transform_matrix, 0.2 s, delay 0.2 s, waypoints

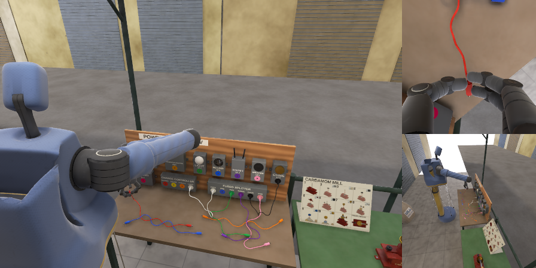R 633 -6 84, 11 7 -99, -49 87 1, 2, tips 0 -15 158, 15 5 160, -15 15 160. Base. Camera -593 -644 1197, 88 11 -46, 11 -99 -1
matrix: -0.866 -0.487 0.115 0.633 -0.482 0.873 0.070 -0.006 -0.134 0.006 -0.991 0.084; gripper: 0.002; thumb: 0.000 -0.015 0.158; index: 0.015 0.005 0.160; middle: -0.015 0.015 0.160
base: 0.000 0.000 0.000

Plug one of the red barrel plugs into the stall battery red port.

matrix: -0.953 -0.270 0.135 0.662 -0.267 0.963 0.040 -0.010 -0.140 0.002 -0.990 0.083; gripper: 0.000; thumb: 0.000 -0.007 0.154; index: 0.015 -0.002 0.157; middle: -0.015 0.009 0.157
